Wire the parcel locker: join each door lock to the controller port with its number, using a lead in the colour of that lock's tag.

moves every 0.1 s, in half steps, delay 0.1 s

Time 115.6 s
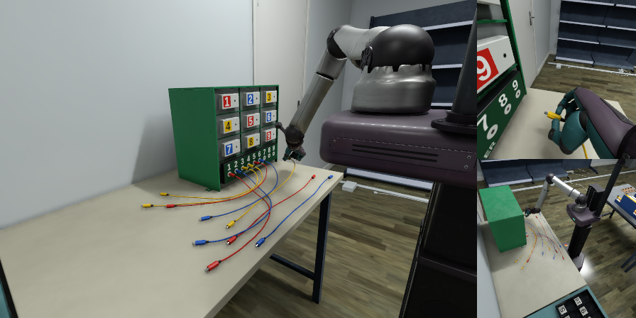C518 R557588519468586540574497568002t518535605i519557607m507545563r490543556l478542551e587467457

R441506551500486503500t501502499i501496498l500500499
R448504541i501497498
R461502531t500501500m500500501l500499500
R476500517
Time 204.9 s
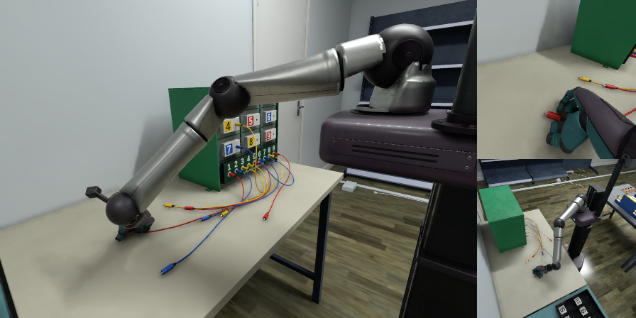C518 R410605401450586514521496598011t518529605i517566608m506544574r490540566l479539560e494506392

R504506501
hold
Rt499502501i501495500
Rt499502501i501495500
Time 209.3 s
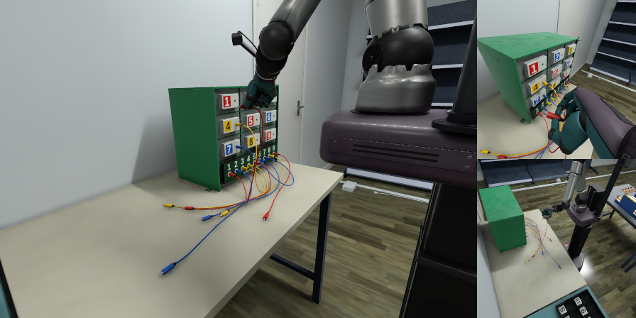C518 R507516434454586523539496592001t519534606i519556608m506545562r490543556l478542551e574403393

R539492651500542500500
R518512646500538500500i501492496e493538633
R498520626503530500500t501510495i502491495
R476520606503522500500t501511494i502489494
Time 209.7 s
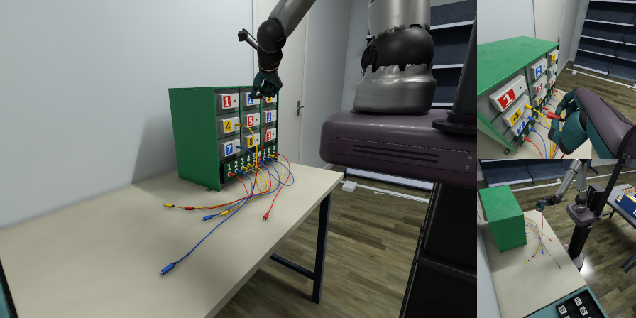C518 R515511457460586532559497581001t519534606i518556608m506545562r490543556l478542551e577404397

R461516585503514500500t502513493i503488493
R449512567
R452508549500504500500t501508496i501493496
R461506536
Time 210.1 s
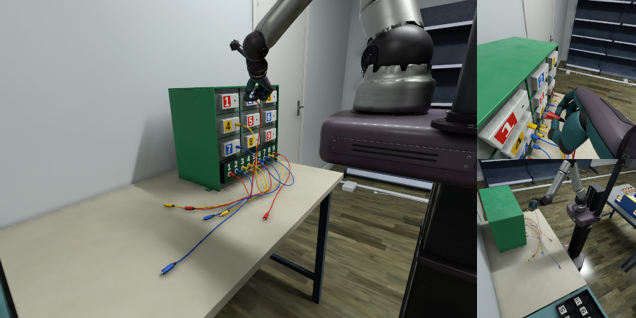C518 R510515473464586536567496575001t519534606i518556608m506545562r490543556l478542551e573412415

R475502521
hold
hold
R501498498502500501500
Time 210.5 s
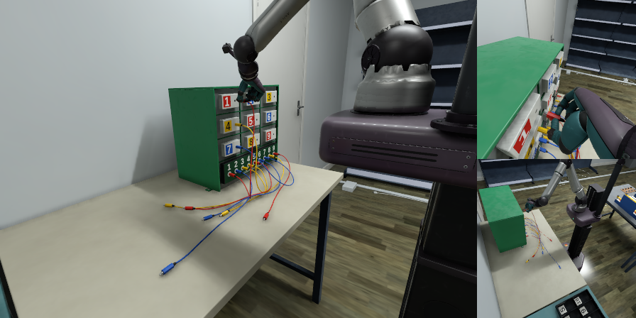C518 R504515478464586537567496574001t519534606i518556608m506545562r490543556l478542551e570415420

R503498500
hold
hold
hold
R495502504
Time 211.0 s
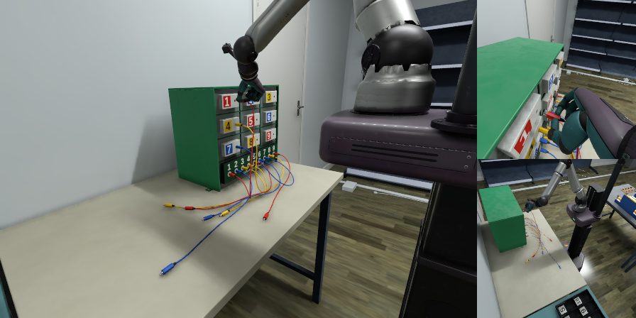C518 R504515478464586537567496574001t519534606i518556608m506545562r490543556l478542551e570415420

R486504509
R482504512
R483502510
R490500507
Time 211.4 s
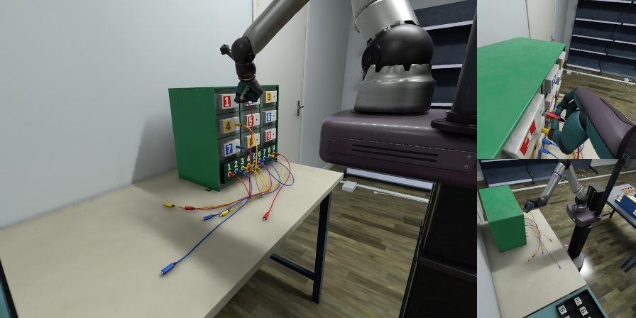C518 R502516480464586537567496574001t519534606i518556608m506545562r490543556l478542551e569417422

R493496507
R494494508
R495492506
Rt501509496i502491495
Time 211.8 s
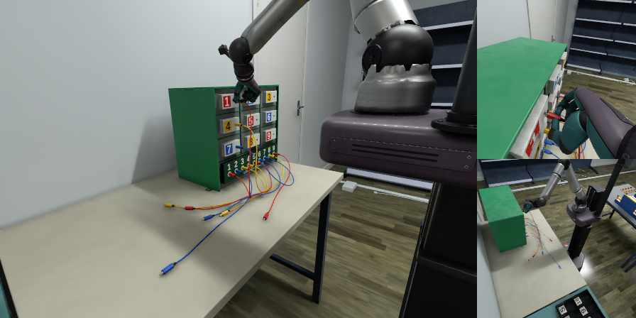C518 R501516481464586537567496574001t518534606i518556608m506545562r490543556l478542551e568418423

Rt501510495i502490494
Rt502512494i503488493
Rt502513493i503487492
R496498502t502515492i503486491
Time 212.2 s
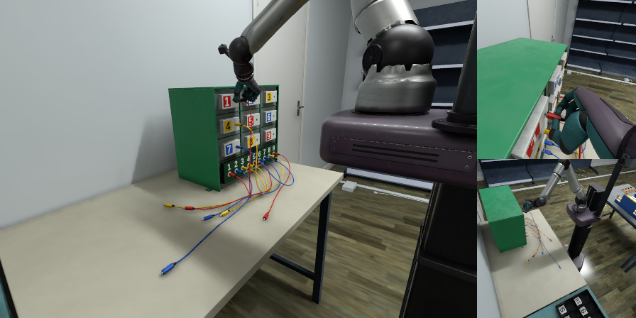C518 R501515481464586537567496574001t518534606i518556608m506545562r490543556l478542551e568418423

Ri503485491
Rt503521487i504481486
Rt504522486i505479485
R495496504
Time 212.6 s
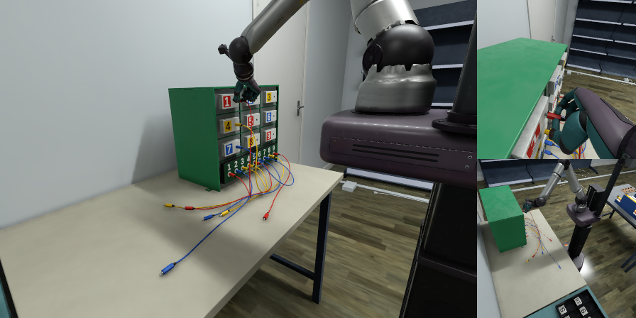C518 R501515481464586537567496574001t518535606i519556608m506545562r490543556l478542551e568418423

R491496506
R486496509
R480498510
R476498512
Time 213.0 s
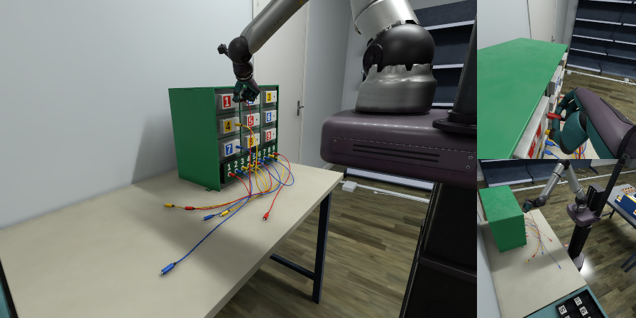C518 R500515482464586537567496574001t517535606i518556608m506545562r490543556l478542551e567418423

R475498514
R475498514
R476496512
hold
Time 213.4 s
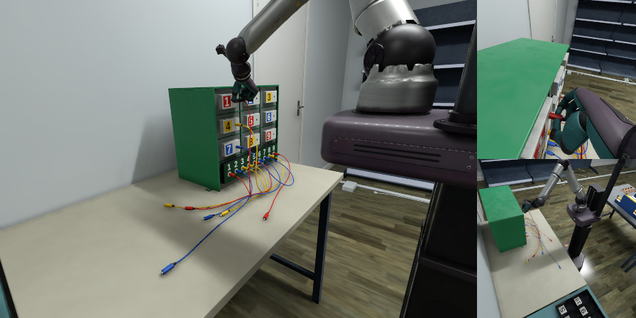C518 R499515483464586537568496573000t516536605i518557608m506545562r490543556l478542551e566419425

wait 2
R489498505
R496498502
R501498498e509500501
R505498496
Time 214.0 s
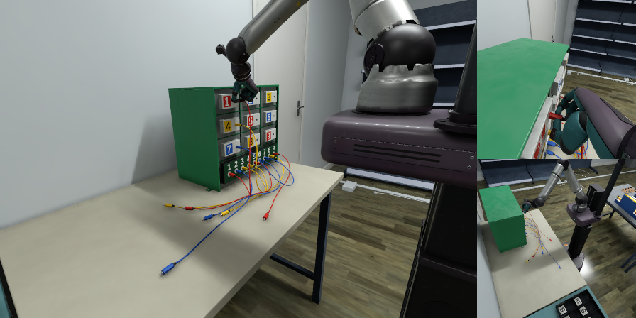C518 R499515483464586537568496574000t516535605i518557609m506545562r490543556l478542551e566419425

R505498496t504522487i505478484
hold
R502498497
Rt504520487i505479485
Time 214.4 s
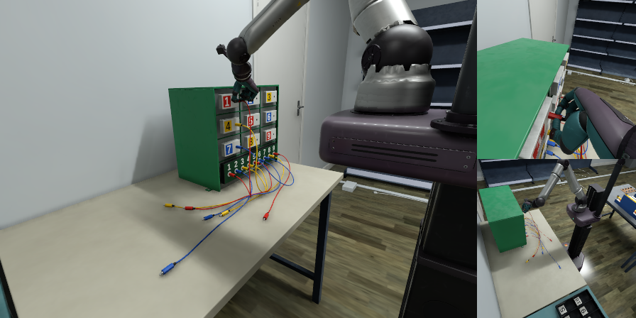C518 R499515483464586537567496574000t516536606i518557609m506545562r490543556l478542551e567419425

Rt503516490i504483488m500501499l500500499
Rt502512493i503487492r500501499l500501499
Rt502510494i503488493l500500499
hold
Rm500500501l501500501
R504498495
Rr500499501
Rt502512494
Rt502514492i503486491l500499500
Rt502516490i503484489
Rt502518489i504482488
Rt501510495i502490494
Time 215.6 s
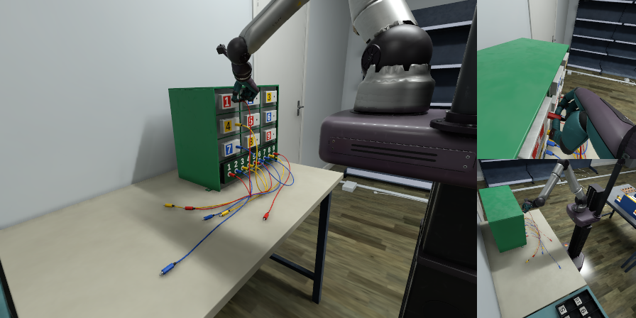C518 R499515482464586537567496574001t517535606i519556609m506546562r490543556l478542551e568418424

R502498497t499500500i499500500l500501500
Rt500498500i499502500
Rt500495500i499504500
Rt500491501i499509499m500499503r500499502l501499502
Rt500493501i499509498m500498507r500497504
Rt500498500i499506499m500498507r500499505l501498505
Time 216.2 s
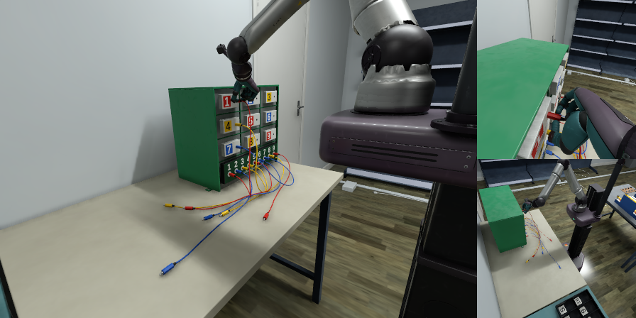C518 R499515482464586537567496574008t517530606i518561609m506545563r490543556l477542551e568418424

Ri500501500m500499507r500499503l501497504
R507492497t501502499m500500505r500500502l501498505
R511478491i500498500m500500504r500500502l501499504
R523464482i500499500r500500502
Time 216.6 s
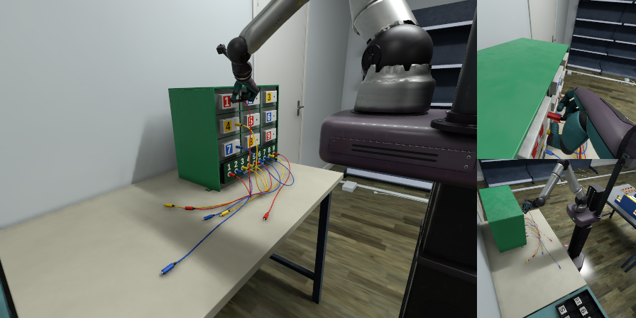C518 R499515482464586537567496574012t517528606i517567608m506543572r490541561l479539556e568418424

R534458473r500500502
R552456459r500500502l500500501
R572456441r500500502
R582462416500496500500r500500502
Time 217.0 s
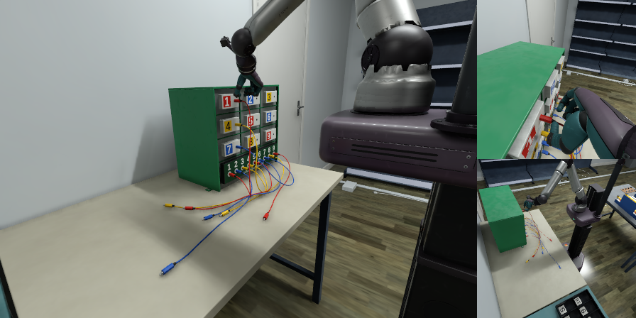C518 R504509479464586537567496574011t518528606i517566608m506543574r490541564l479539559e572413417

R583474385500488500500
R556502365500476500500r500499501
R511536355498464499500
R469568359498452499500
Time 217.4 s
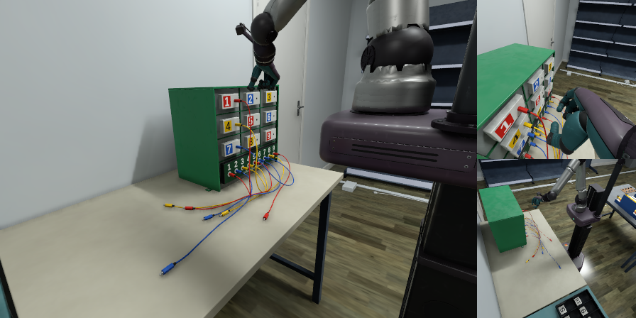C518 R516505462461585536563496578011t518528606i517566608m506543574r490541565l479539559e578403393

R444590366498444499500e477518570
R438608381498438499500
R445622399498430499500
R457636422497426498500
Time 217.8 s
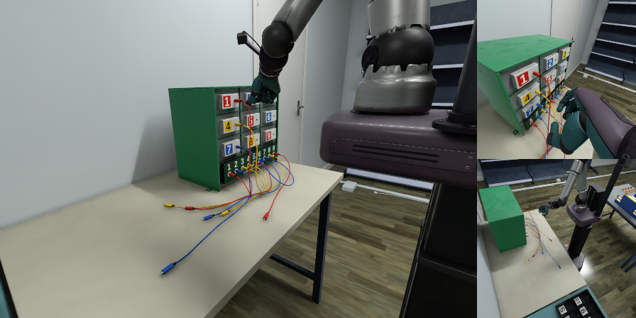C518 R509517440454586523539496592011t518528606i517566608m506543574r490540566l479539559e575405398

R473644448498422496500e444624694
R492648474498422496500
R506646495500422497500
R524642505501422498500
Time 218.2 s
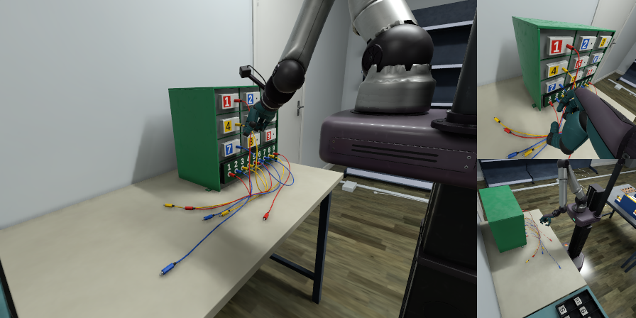C518 R503540429451587502498496600011t518528606i517566608m506543574r490540566l479539559e566422428

R534634507501422498500
R545624503500420500500e606624586
R555612495500420500500
R565598488500420503500
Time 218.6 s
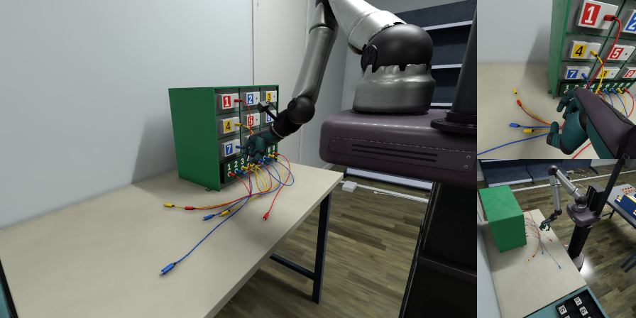C518 R506562429455587481456497590011t518528606i517566608m506543574r490540566l479539559e574444448

R571582480500422503500
R572568478499430502500
R564560480499442502500
R553554484499454502500e634596481
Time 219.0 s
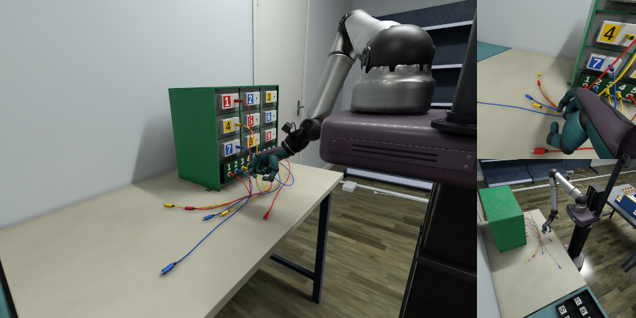C518 R516576424466586462422496563011t518528606i517566608m506543574r490540566l479539559e597460453

R541556488500466500500e591584487
R528564488501474498500e534570500
R517566487501484498500
R507560487
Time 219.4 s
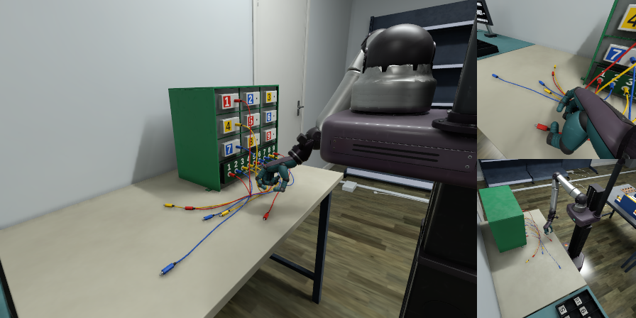C518 R524585421475586455410496544011t518528606i517566608m506543574r490540566l479539559e613474451

R503544490500496500500
hold
hold
hold
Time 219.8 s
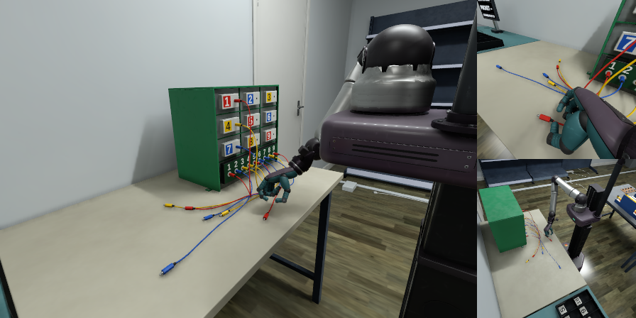C518 R524593420477585454408497540011t518528606i517566608m506543574r490540566l479539559e612481453

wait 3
R498500499
R497500500
hold
hold
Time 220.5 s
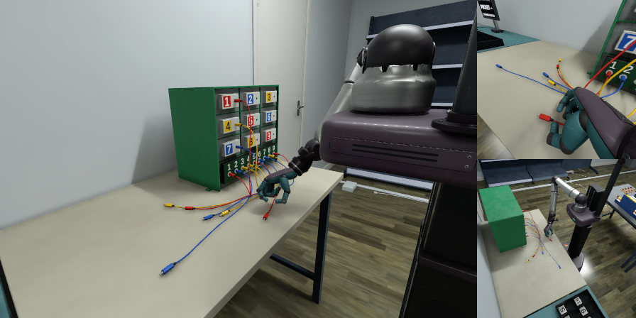C518 R524594420477586454408497540011t518528606i517566608m506543574r490540566l479539559e612482453

hold
hold
R491508491
R483518483502498501500
R476530475
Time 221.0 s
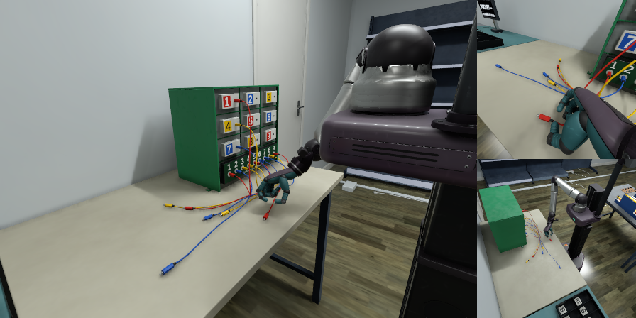C518 R523594420477586454408497540011t518528606i517566608m506543574r490540566l479539559e611482453

R475534472
R479538478
R486536485
R494532491
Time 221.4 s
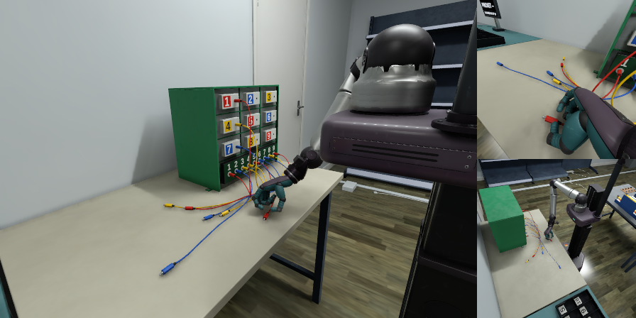C518 R520600416477586454408496539011t518528606i517566608m506543574r490540566l479539559e608489455

R499526494
R501520498
R501516498e504518498
Re504512498
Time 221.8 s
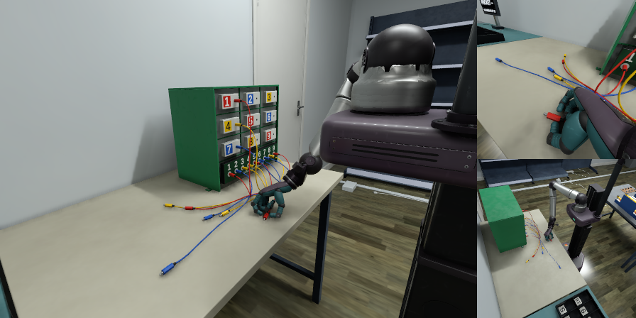C518 R519604415477586454408496539011t518528606i517566608m506543574r490540566l479539559e606493455

Rt499500501
Rt499504501i501495500
hold
Ri500495500
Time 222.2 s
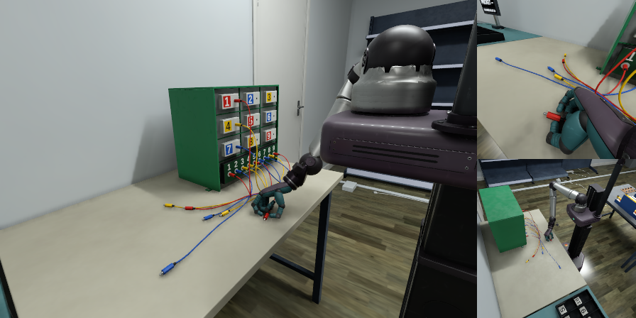C518 R519605415477586454408496539009t519530605i518564608m506543574r490540566l479539559e606494455

Ri500495500
Rt498502501i500495500
hold
Rt499500501i500499500
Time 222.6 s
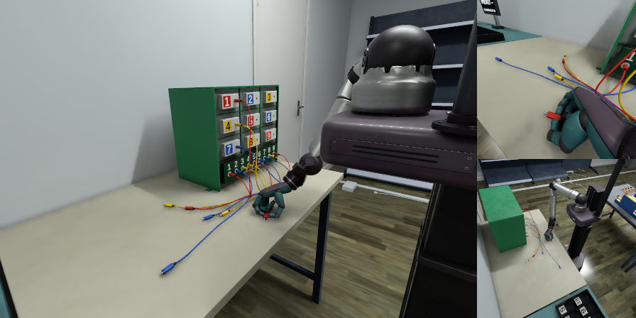C518 R519605415477586454408496539003t519533606i518558608m506543574r490540566l479539559e606494455

Rt499502499i501497498r500500499
Rt499506498i501494497m500500497r500500497l501500498
Rt500509496i502491495
Rm500500497r500500497l501500497
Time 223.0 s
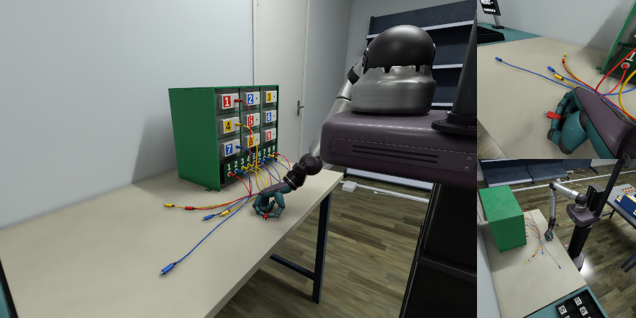C518 R519605415477586454408496539001t519534605i519557607m506543572r490540564l479539558e606494455

R500504500i501491496m500500497r500500497l501500497
Rt499508497i501491496m500500497
Rm500500497r500500497l500500498
Rm500500497r500500497l500500498
